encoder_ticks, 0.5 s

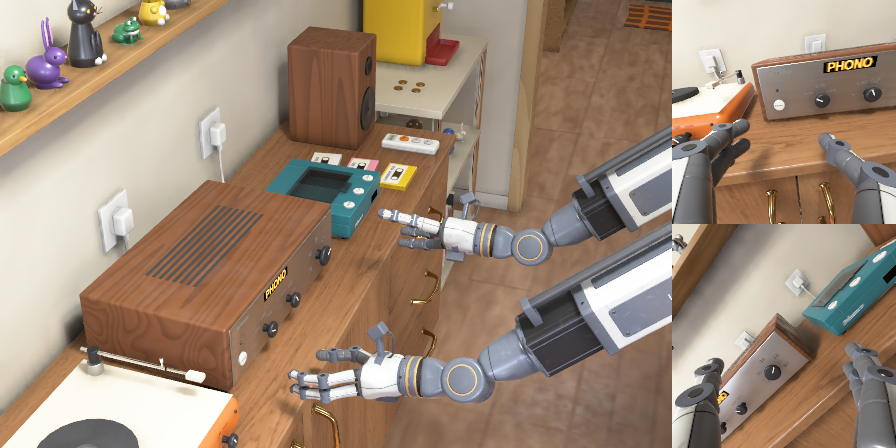R joints -19 54 31 36 39 106, 641 -61 844, 100 -5 -5, -7 -71 -70, 126, tips 0 -76 146, 12 74 146, -12 74 147. L joints 21 55 68 -49 31 119, 664 307 794, 98 -4 -20, -7 -98 -17, 75, tips 0 47 146, 12 -45 148, -12 -45 147. Torso joints 610. Camera 248 1376 1718, 29 -81 -50, -94 -33 0
1832,2666,31,2460,2486,3255,126,0,-76,146,12,74,146,-12,74,147,2291,2679,68,1495,2406,3402,75,0,47,146,12,-45,148,-12,-45,147,610

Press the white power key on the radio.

1832,2666,31,2460,2486,3255,126,0,-76,146,12,74,146,-12,73,147,2291,2680,69,1494,2406,3403,126,0,76,145,12,-74,147,-12,-74,147,610
